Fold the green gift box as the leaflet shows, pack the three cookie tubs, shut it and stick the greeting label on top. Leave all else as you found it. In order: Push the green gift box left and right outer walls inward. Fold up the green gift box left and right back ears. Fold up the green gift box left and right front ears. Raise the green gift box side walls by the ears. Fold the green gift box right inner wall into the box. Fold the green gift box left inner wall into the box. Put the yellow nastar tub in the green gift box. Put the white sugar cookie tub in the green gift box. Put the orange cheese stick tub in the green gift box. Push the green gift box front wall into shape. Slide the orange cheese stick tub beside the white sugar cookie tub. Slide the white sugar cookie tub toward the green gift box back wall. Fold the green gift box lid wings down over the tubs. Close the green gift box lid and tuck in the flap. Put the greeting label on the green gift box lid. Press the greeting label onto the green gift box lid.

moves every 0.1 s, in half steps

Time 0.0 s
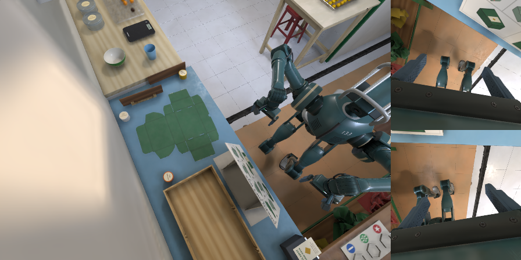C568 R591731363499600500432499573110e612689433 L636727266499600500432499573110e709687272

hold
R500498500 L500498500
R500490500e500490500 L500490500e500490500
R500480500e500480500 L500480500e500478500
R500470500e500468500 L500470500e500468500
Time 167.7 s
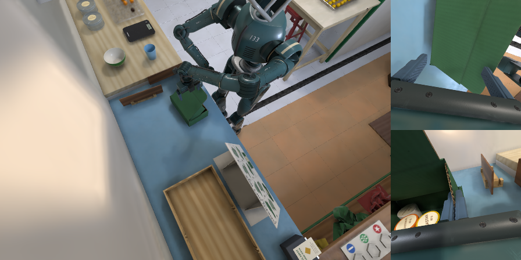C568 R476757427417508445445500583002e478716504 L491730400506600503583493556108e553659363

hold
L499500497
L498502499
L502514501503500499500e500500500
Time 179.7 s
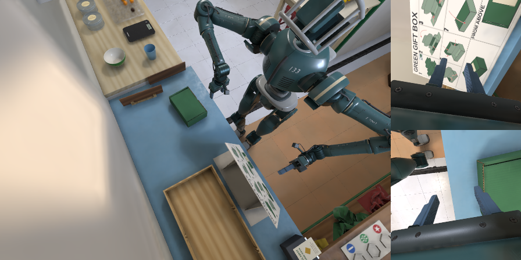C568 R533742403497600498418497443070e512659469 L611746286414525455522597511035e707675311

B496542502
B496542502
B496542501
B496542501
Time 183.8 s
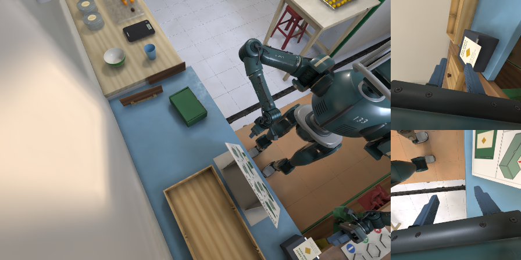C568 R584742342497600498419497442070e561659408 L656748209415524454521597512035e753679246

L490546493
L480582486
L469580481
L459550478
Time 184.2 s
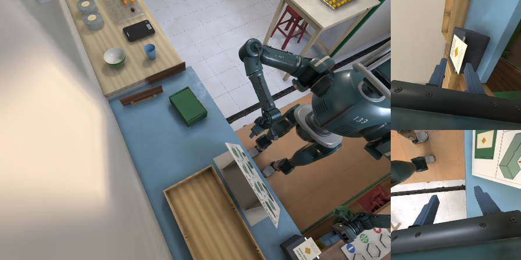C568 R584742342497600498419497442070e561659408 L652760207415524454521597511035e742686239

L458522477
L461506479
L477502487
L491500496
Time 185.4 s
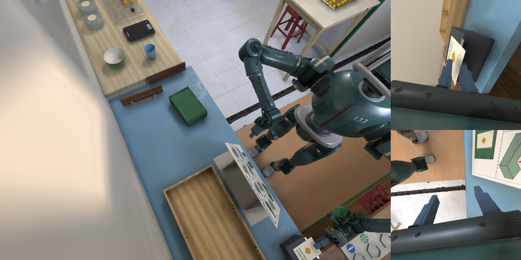C568 R584742342497600498419497442070e561659408 L644763202415524454521597511011e736689235

hold
hold
hold
hold
hold
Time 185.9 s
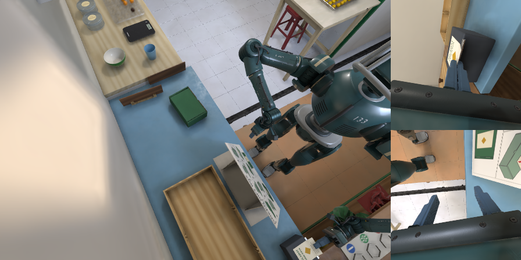C568 R584742342497600498419497442070e561659408 L644762202415524453521597511000e736689235

hold
L502492501
L502478501
L504456502
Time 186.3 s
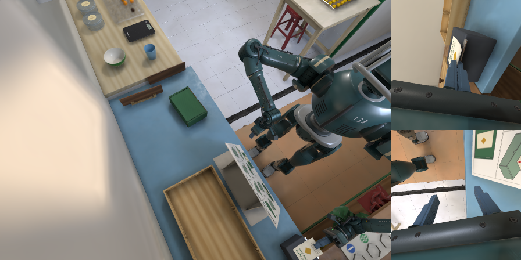C568 R584742342497600498419497442070e561659408 L644761202415524454521597512000e737688236

L505438503
L505424503
L505424503
L504448502
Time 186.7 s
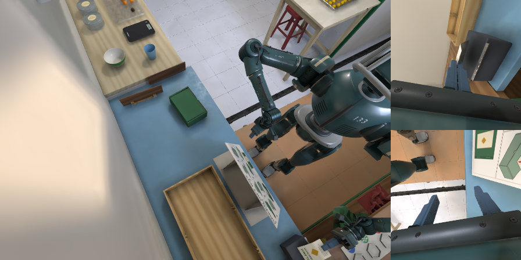C568 R584742342497600498419497442070e561659408 L646747203415525454522597512000e747682241

hold
hold
hold
L529498527500494500500
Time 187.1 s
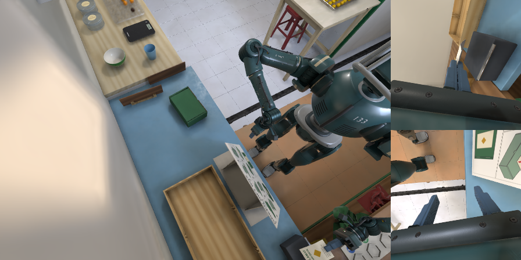C568 R584742342497600498419497442070e561659408 L646744203415524454521597512000e748682242

L558496555500488500500e542486532
Re500502500 L572496566499486502500e551482542
L571496565499486502500e546482542
L571496565500486500500
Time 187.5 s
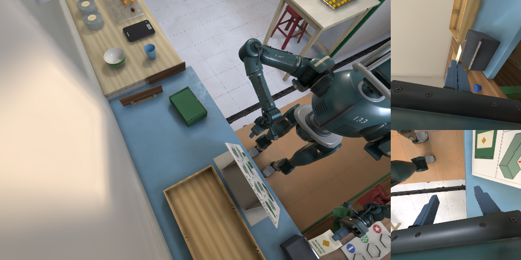C568 R584742342497600498419497442070e561659408 L659743215419524446520597514000e757678250

L570498567500486500500
L570496567500486500500e519466525
L565496563500486500500e503464508
L541498540
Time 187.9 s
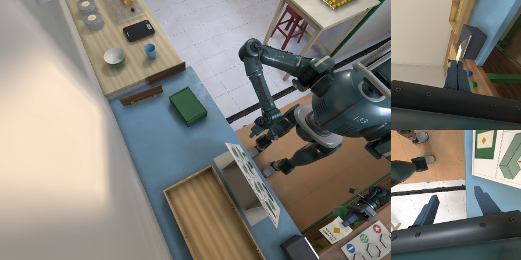C568 R584742342497600498419497442070e561659408 L674743229426525438519597516000e762671255

L515500514
L500500500
hold
hold
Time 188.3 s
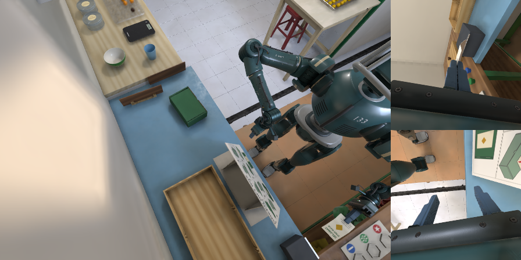C568 R584742342497600498419497442070e561659408 L675743231426525437519597516000e762670255

B500499500
B500496500
B500493499
B500491499
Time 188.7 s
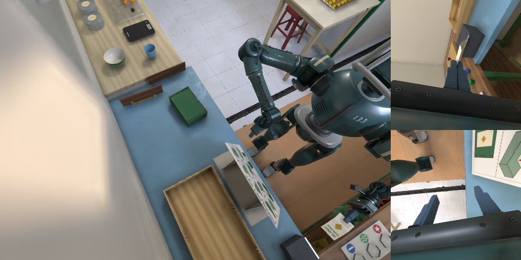C568 R583742343497600498419497442070e560659409 L674743232426525437519597516000e761670257

B499488498
B499485498
B499483498
B500481498
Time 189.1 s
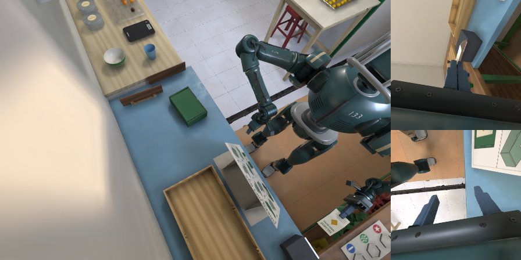C568 R580742349497600498418497442070e558659415 L671743237426524438519597516000e757670261

B500478497
B499475497
B499473496
B499472496
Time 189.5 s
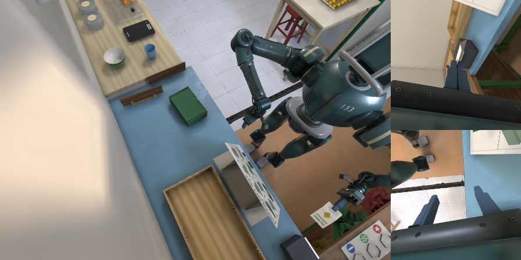C568 R574742358497600498418497443070e553659424 L664743245425524438519597515000e751670269

B499470496
B499468496
B499466496
B498464496
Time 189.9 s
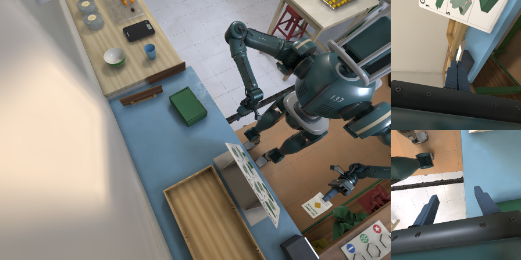C568 R567742370497600498417497444070e546659436 L655743257424524439519597515000e742670279

B498463495
B499462495
B499461495
B499460495
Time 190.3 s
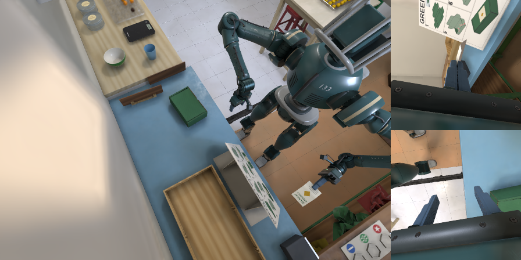C568 R558742385497600498416497445070e538659451 L645743270424525440519597515000e732670291

B498459495
B498458495
B498458495
B499458494
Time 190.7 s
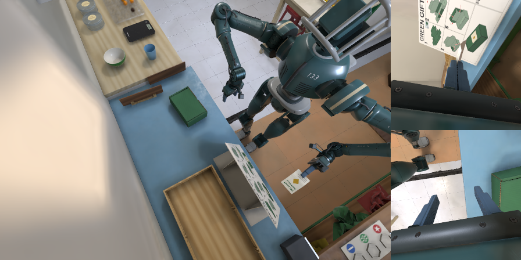C568 R549742401497600499416497446070e530659468 L634743285423524441520597515000e722670305

B499458494
B499458495
B498459495
B498459495
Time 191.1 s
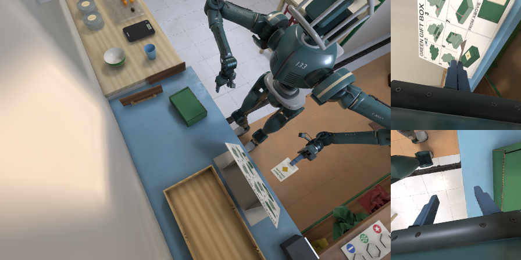C568 R540742418497600499415497448070e522659485 L623743300422525443520597514000e711670318

B498460495
B499461495
B499462495
B499463495
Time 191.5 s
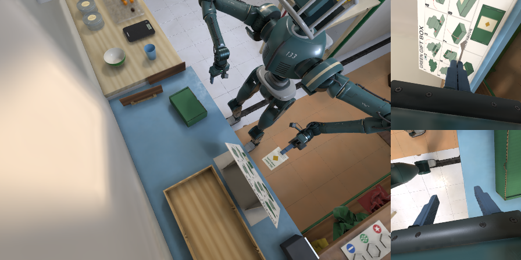C568 R532742433497600499414497449070e515659501 L613743315421525444520597514000e701670332

B498465496
B499467496
B499468496
B499470496
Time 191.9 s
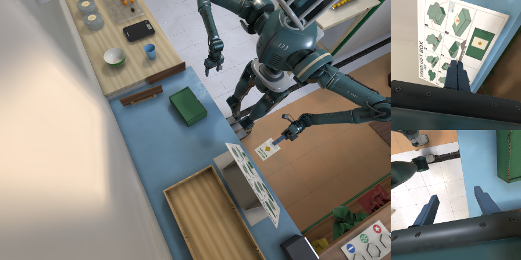C568 R525742447497600499413497450070e509659515 L605743327420524445520597514000e693670343

B499471496
B499474497
B499476497
B499479497
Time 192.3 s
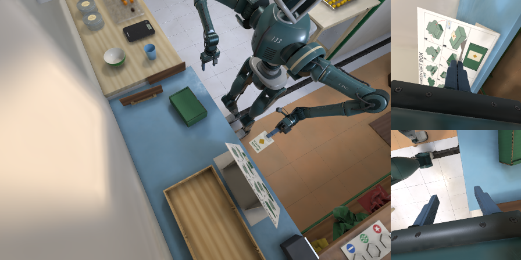C568 R520742458497600499413497451070e504659526 L599743337420525446520597514000e687670352

B499481497
B500483498
B500486498
B500489499
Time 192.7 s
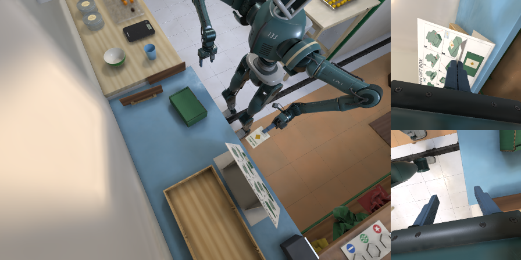C568 R516742465497600499413497451070e501659533 L594743344419524446520597513000e683670358

B499491499
B499494499
B500497499
hold
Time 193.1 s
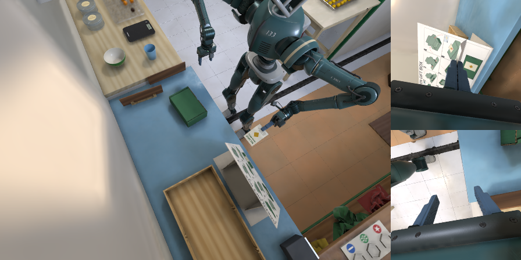C568 R515742468497600499412497452070e500659535 L593743347419524446520597513000e681670360

hold
hold
hold
R472494465500498500504 L463500521
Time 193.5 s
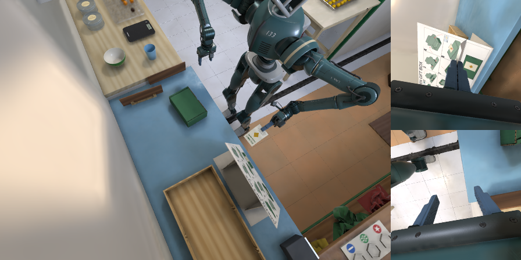C568 R515742467497600499412497452070e500659535 L593743346419524446520597513000e681670360

R445490428500498500508 L424502543
R430488408500496500500 L403506553
R430488408500496500505e491500421 L406506552
R431486411498496499500e495502422 L409504555
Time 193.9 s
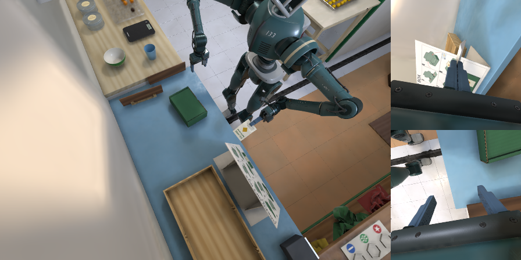C568 R503739451497600499414497450083e498659522 L575744356419525447521597513000e666683348

R431486411498496499504e498508421 L407502555
R430486410e502514420 L407504555e378574475
R430486410499496502504e505516417 L405504554
R431486411499496502500e510522410 L409506555502498501500
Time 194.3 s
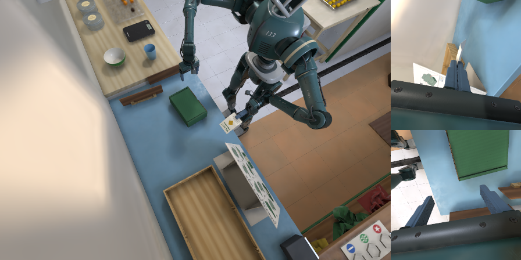C568 R488736432498600499415497447091e498662505 L556745367419525447521597513000e640698342

R431486411499496502505e517526408 L408502553
R435488414e524528405 L413504550
R438488422499496502500 L418502548
R458490443 L420502548
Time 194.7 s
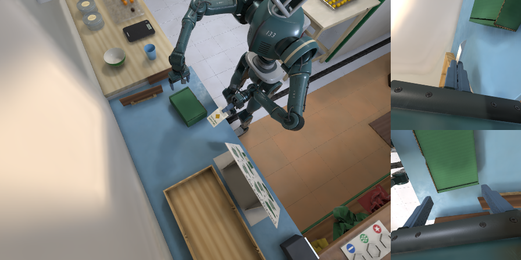C568 R475733415498600499416497445096e503668485 L538745378420525446521597514000e617708345

R479496474 L415504551
L409504555
L406504557
L407504555e414516553
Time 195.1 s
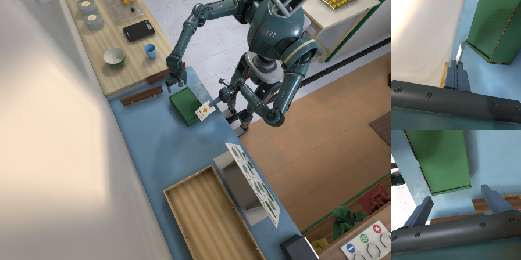C568 R472733412497600499417497445096e505670480 L519746389420525446520597514000e598715355

L408504553e420510555
L407504555e425510559
L409504555500502500500e432510563
L409504555e437506567
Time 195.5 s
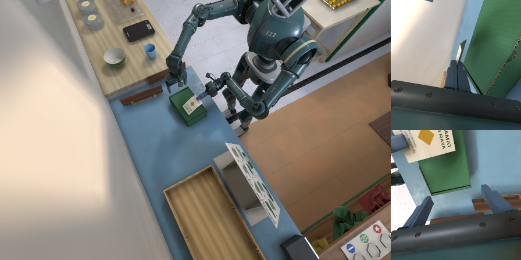C568 R472733412497600499417497445096e505670480 L500747400420524446520597513000e582717367

R500500500498500499500 L407504555e439502572
L431504542
L468502519
L493500502
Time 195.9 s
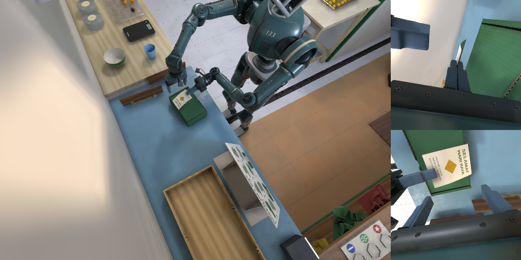C568 R472733412497600498417496445096e505669480 L486747409419524446520597513000e573718378

L501500496
hold
hold
hold
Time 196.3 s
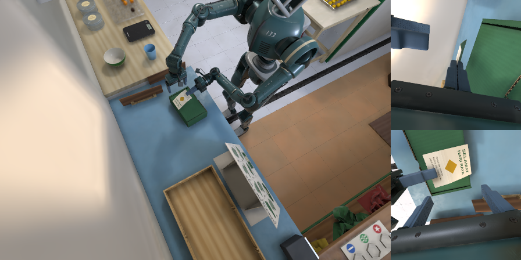C568 R472733412497600498417496445096e505669480 L486747408419524446520597513000e573718378

R500498500
hold
hold
hold
R505514493500500500485 L513516506
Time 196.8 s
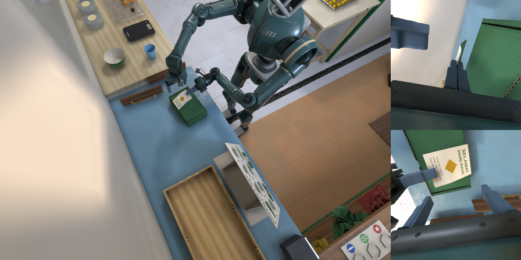C568 R472733412497600498417496445096e505669480 L486747408419524447520597513000e573718378

R511528487500500500470 L523532512
R515538482 L526544515
R515536482500500500468 L523544514
R514536484 L519548513
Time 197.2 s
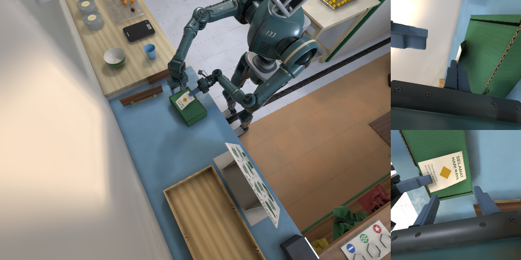C568 R475739408497600498417497445064e506673477 L490755411419524446520597513000e575722380

R512536483500502500471 L514544509
R512536483 L507530505
R514536484500500500474
R513536486
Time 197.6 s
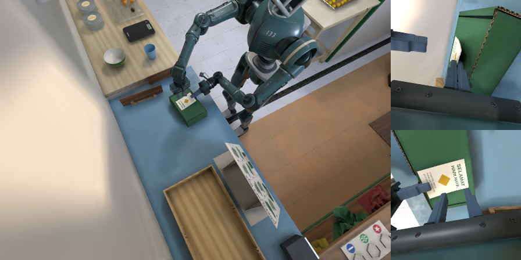C568 R477747405497600498416497445028e508678474 L492761412419524446520597513000e577725382

R512540485500500500491
R508556490e515526480
R505572493e518540479
R501562498
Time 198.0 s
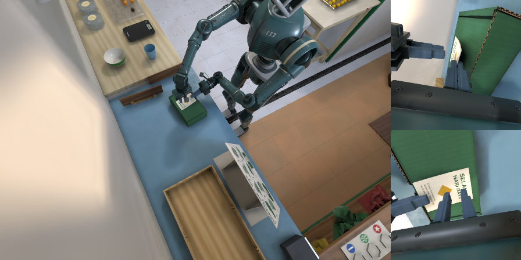C568 R479758403497600498416497445019e511685469 L492761412419524446520597513000e577726382

R503544499 L500500500500498500511
R500526500
R500516500 L501498503
R500510500 L511498506e497496497
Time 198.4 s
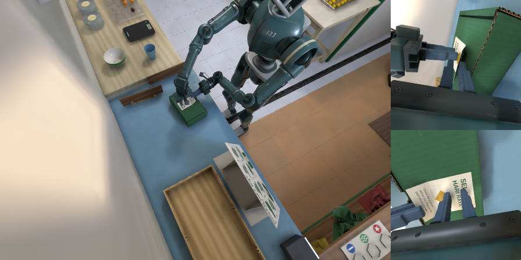C568 R479764403497600498416496445019e513689468 L492761412420524446520597514011e576726382

L521498514
L535496523
R500508500500500500515 L548496525
R501494503 L557494501
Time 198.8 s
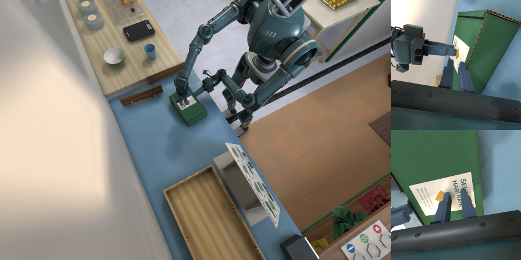C568 R479764403497600498416496446021e512689469 L500760416420524446520597513011e577727382

R506480502502500501529 L555492468500500500503
R519474500 L555492439e541484436
R535482497500500500525 L553490427499500502508e546476429
R536496493 L543486430e544474435
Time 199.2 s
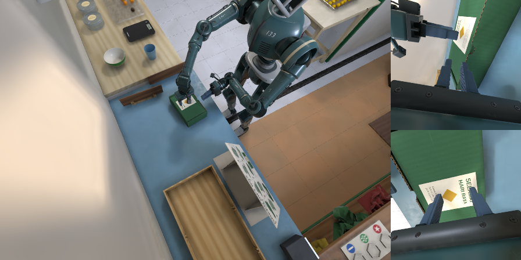C568 R483760403496600498416496445057e510685471 L511758406419524446520597513021e585724370

R530508491501500498509 L534484440500500500511
R520520492 L525478453
R510530497 L517472464500500500515
R500524500 L508470477
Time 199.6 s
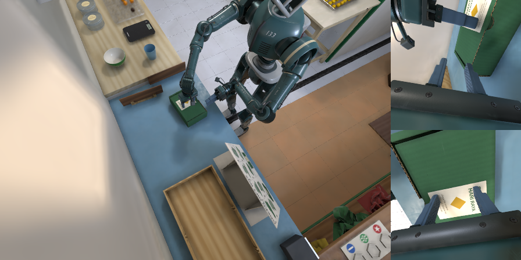C568 R487764401497600498416497445066e511687470 L517754396419524447520597514040e593720360

L503468486500498500517
R496494505 L499466489
R492480512e489480513 L498466489500500500517
R484482522e485478520 L497466490
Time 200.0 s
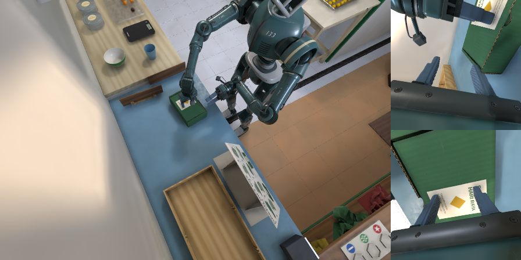C568 R486762402497600498416496445066e510685471 L517747393419525446520597514066e594716357

R482496528e484490522 L498466493
R486514521e490506516 L499478496
R495524509e499514504
R501520503e502510494
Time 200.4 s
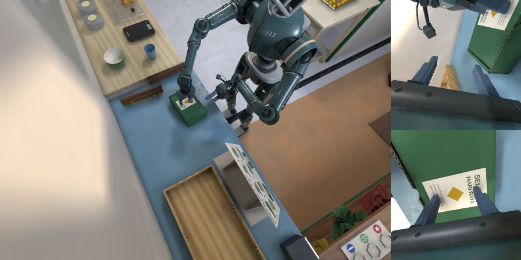C568 R484764406497600498416497445066e508685474 L517742392419525446520597514070e594714356

hold
R499494504 L498502499
R494480511
R486480521
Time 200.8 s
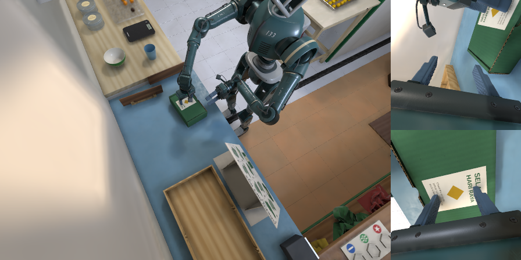C568 R483762407497600498416496445066e507684476 L517742392419525446520597514070e594714356

R482496528
R486516521
R495526509
R500520500
